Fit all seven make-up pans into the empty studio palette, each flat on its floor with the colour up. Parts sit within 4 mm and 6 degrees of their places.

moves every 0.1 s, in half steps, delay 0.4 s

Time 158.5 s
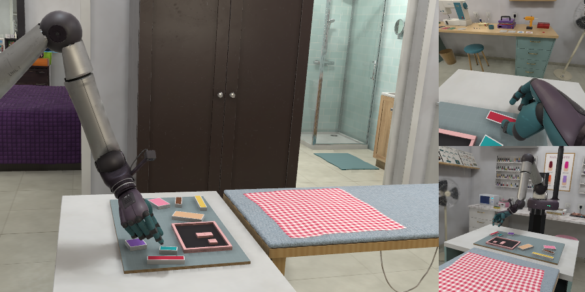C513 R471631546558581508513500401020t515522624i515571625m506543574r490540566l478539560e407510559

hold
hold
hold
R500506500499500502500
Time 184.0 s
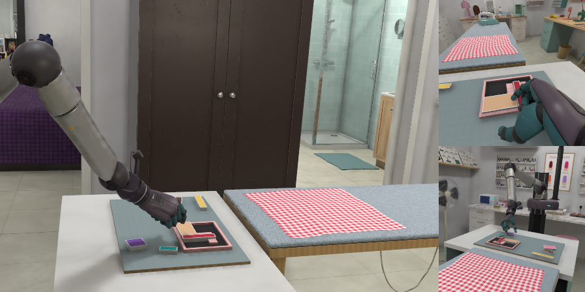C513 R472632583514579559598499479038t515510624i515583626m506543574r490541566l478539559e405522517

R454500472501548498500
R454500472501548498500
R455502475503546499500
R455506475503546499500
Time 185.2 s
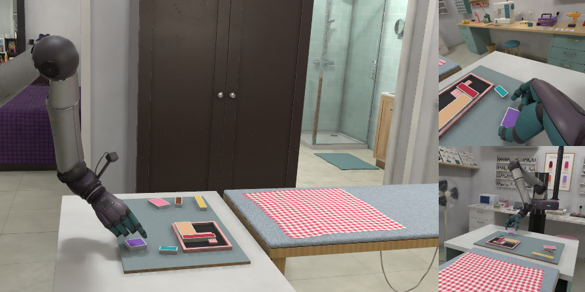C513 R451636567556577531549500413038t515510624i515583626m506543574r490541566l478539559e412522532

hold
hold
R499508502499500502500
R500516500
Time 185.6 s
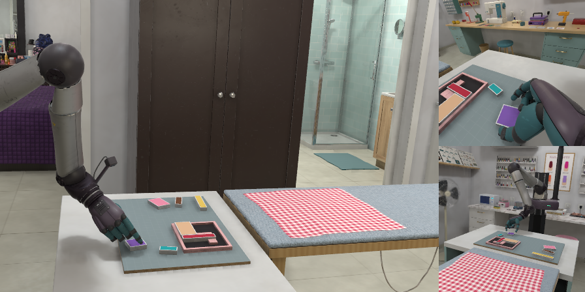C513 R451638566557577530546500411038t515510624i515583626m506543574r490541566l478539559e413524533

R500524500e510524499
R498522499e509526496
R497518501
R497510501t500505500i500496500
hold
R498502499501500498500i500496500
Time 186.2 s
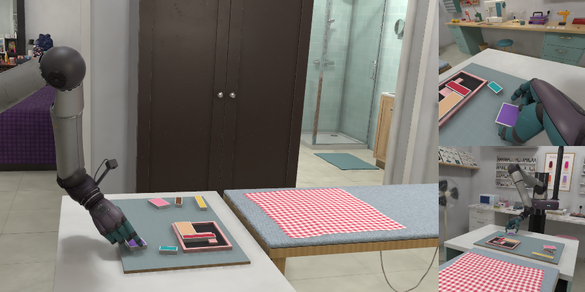C513 R451641567556578529546500411038t515510624i515583626m506543574r490541566l478539559e414527533

R498500499t500504500i500495500
Rt500504500i500495500
Ri500494500
Rt500499500i500498500
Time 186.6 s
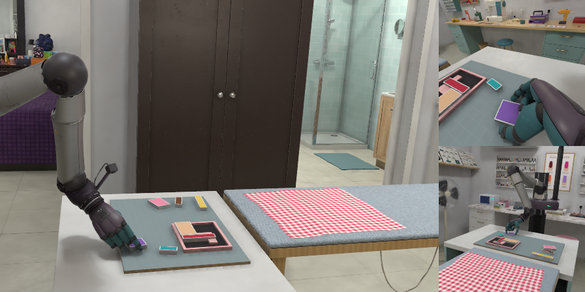C513 R451643567556578529546500411034t515513624i515580626m506543574r490541566l478539559e415529533

Rt500504499i501494499m500500499r500500499
Rt500507499i501493499m500500497r500500497l501500498
Rt501508499i501492499
Rm500500497r500500497l501501497
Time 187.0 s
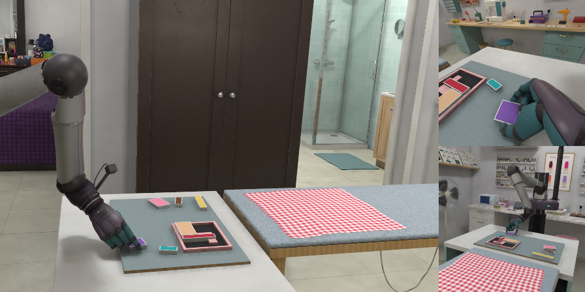C513 R451643567556577530546500411029t515516625i515576626m506543574r490541566l478539559e415530533

Rm500500497r500500497l501500497
Rm500500497
R498492499m500500497r500500497l500500498
R498482499
R498466499m500500497l500501499
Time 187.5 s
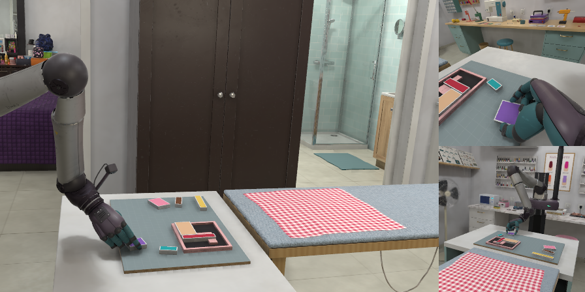C513 R451643567556577530547500411028t515516624i515574626m506543570r490541562l479539556e415530533

R500454500m500501498r499501498l500501499
R511448509500502500500
R530450521501504498500
R556462540501508498500e497480526
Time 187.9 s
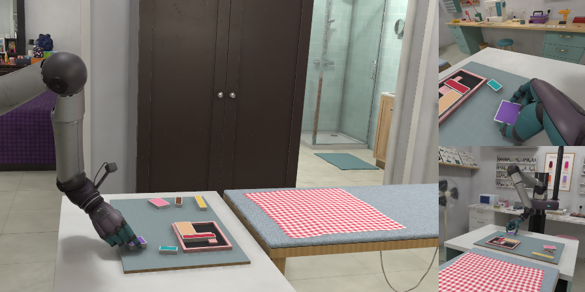C513 R451642567556577530547500411028t515516624i515574626m506543567r491540560l479539554e415529533

R579476555501512498500e511500538
R595488569502514501500e521520548
R600496572502514501500e525530553
R602496573502514501500e527538554
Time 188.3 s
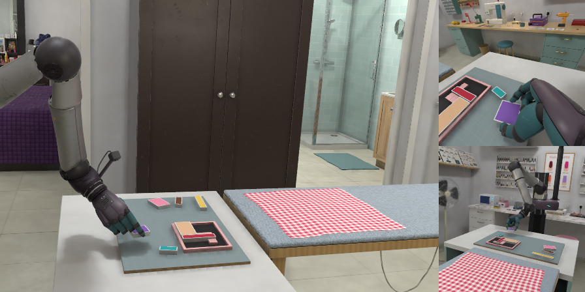C513 R454633569557577529545500411028t515516624i515574626m506544566r490541558l479540553e411521533

R601498570500514500500e527544558
R601502570501514498500e528552561
R597510568501514498500e527562563
R582520559501512498500
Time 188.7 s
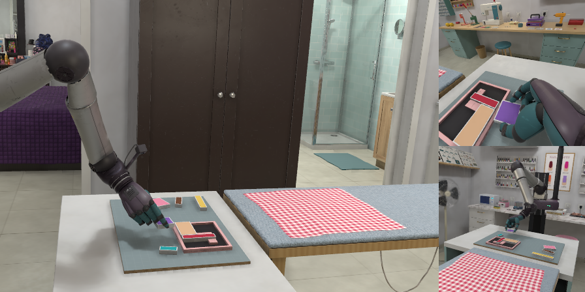C513 R470632580559577525538501407028t515516624i515574626m506544566r490541558l479540553e414522541

R564526545500510500500
R537524528
R517518511
R503510502
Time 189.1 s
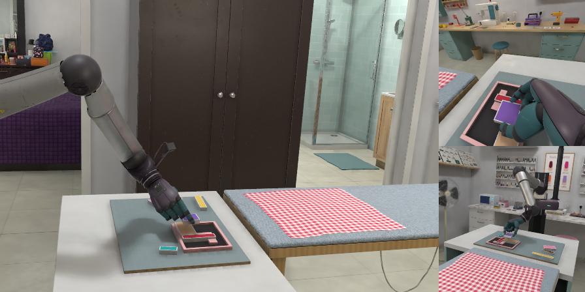C513 R488633592561576520530501405028t515516624i515574626m506544566r490541558l479540553e418531551

R499502497501500498500
R498500499
hold
hold
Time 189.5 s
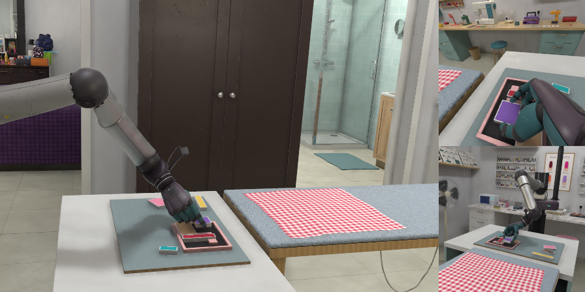C513 R494637597562577518527501404028t515516624i515574626m506544566r490541558l479540553e421539558

R498502499499500502500
R499504497499498502500
R499508497
R498510499
R497510498
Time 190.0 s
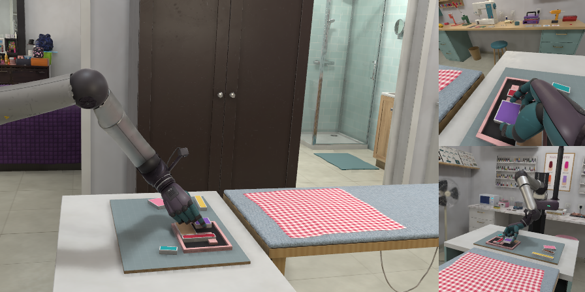C513 R495637597562576518527501404028t515516624i515574626m506544566r490541558l479540553e421540558

hold
R497506498
R498506499
R498508499
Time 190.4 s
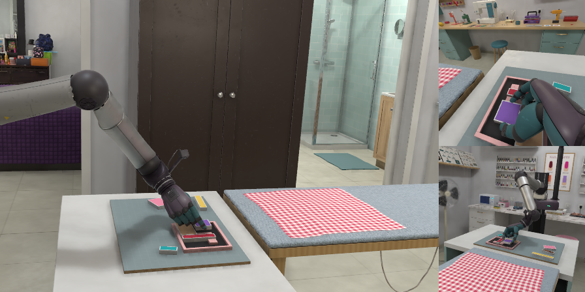C513 R495639596561577518527501404028t515516624i515574626m506544566r490541558l479540553e421540558

hold
hold
hold
hold
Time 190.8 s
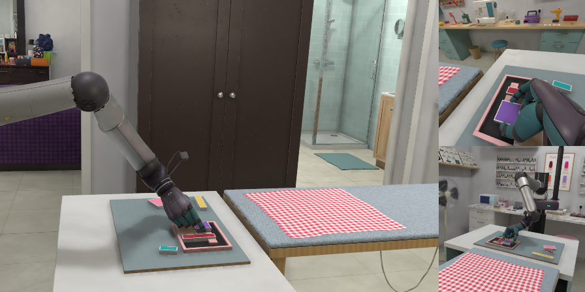C513 R494640596561577518527501404028t515516624i515574626m506544566r490541558l479540553e421541558

R499500497
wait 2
Rt500504500i500497500
Rt500501500i500501500
Rt500498500i500503500
Rt500496500i500505500
Rt500495500i500508500m500500502r500500502l500500502
Ri499508500m500499505r500498503l500499504
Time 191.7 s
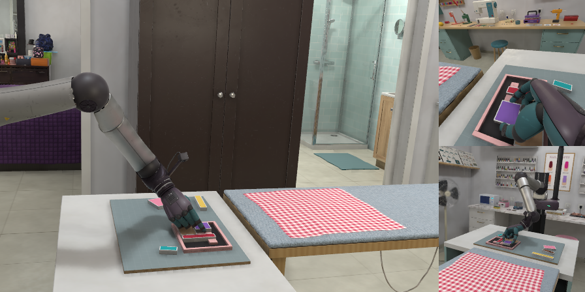C513 R494641596561577518528501404029t515516624i515574626m506544566r490541558l479540553e422542558

Rt500499500i499507500m500500506r500498503
Rt500501500i499504499m500500506r500498503l501499504
Rm500500504r500500502l501500502
Rr500500502
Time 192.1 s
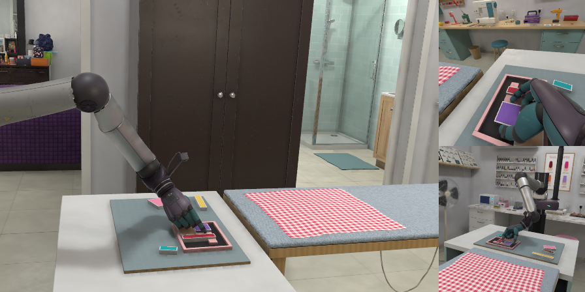C513 R494641596561577518527501404035t515512624i516579626m506544567r490541559l478540554e422542558

Rr500500502l500500501
Ri499500500r500500502
hold
Ri499499500r500501501
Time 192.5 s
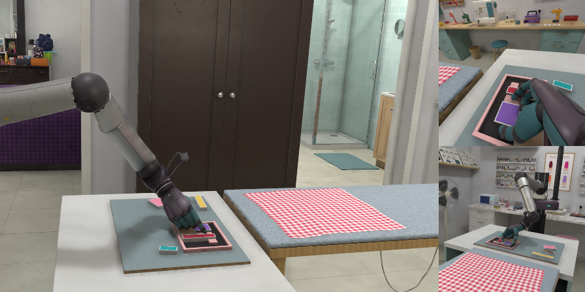C513 R494641596561577518528501404037t515512624i515584625m506544574r490539563l479539558e422542558

R498494499r500501501
R498488499i500498501
R495476502t500487500i500512500
R492462507500498500500t500486500
R478456527500494500500
R459462553501490498500
R439474581501484498500
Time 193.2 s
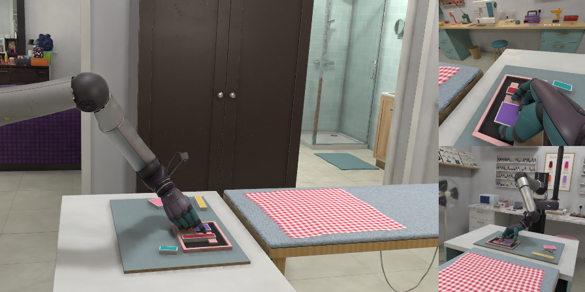C513 R494640596561577518528501404037t515512624i514583625m506544574r490540566l478539559e421542558

R428488597502480497500e495492543
R424496604502478497500e495500550
R423500606502478497500e495506554
R422500608502478497500e492506560
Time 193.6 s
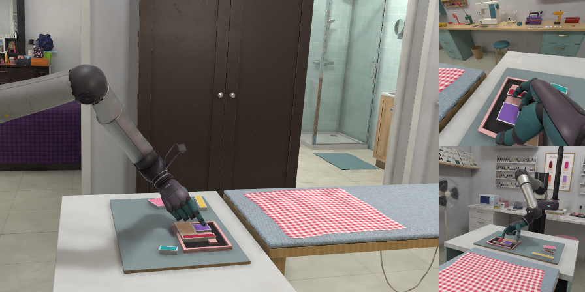C513 R491634600561577520530501405056t515499624i514595625m506544574r490540566l478539559e420536558

R420498607500478496500e491508561
R421502605500478496500
R421506605502478497500
R428516597502480497500
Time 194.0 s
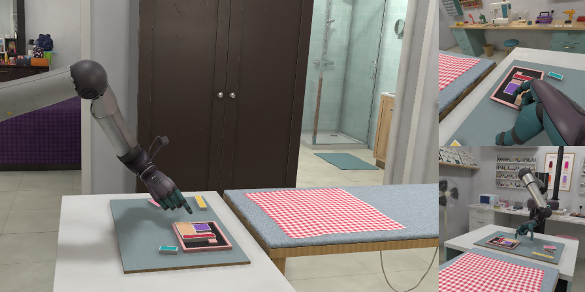C513 R479633618559576528541501409057t515498624i514595625m506544574r490540566l478539559e419535566

R438524582502484497500
R457528556501488498500
R476522530
R490514510
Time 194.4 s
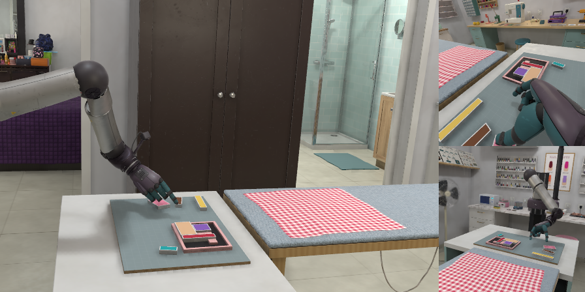C513 R465633636557574536553500415057t515498624i514595625m506544574r490540566l478539559e417536577

hold
hold
hold
hold
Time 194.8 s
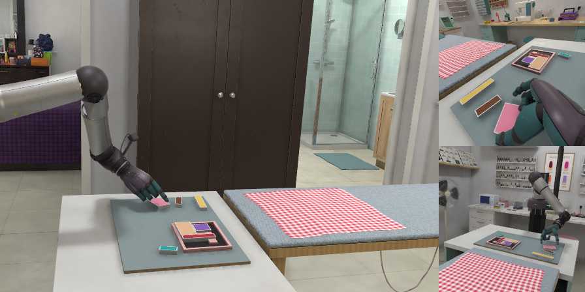C513 R457637649555573541560500420057t515498624i514595625m506544574r490540566l478539559e415541586

hold
R502498497
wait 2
R502506497
R502514497499500502500
R501522498
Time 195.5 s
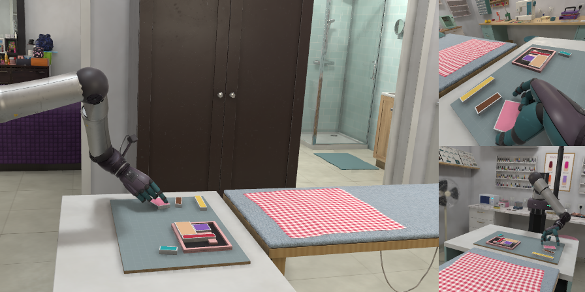C513 R457638649554573541560500420057t515498624i514595625m506544574r490540566l478539559e415541586

R501522498
R498518499
R499510497t500505500i501493501
R499504497501500498500
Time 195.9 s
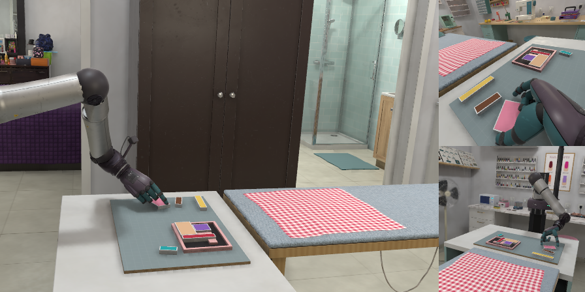C513 R457640649554574541560500420057t515498624i514595625m506544574r490540566l478539559e415542586

Rt500505500
R499500497501500498500t500505500i500496500
Rt500505500
Rt499500500i500497500
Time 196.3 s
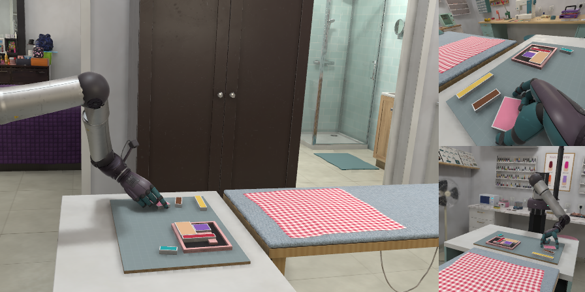C513 R457643649554574540560500420053t515500624i515592625m506544574r490540566l478539559e416544587

Rt500503500i500498500
Rt500507500i500494500m500500498r500501498l501501498
Rm500500497r500500497
Rt500508500i500494500m500500497l501500497
Ri500493500m500500497r500500497l500500498
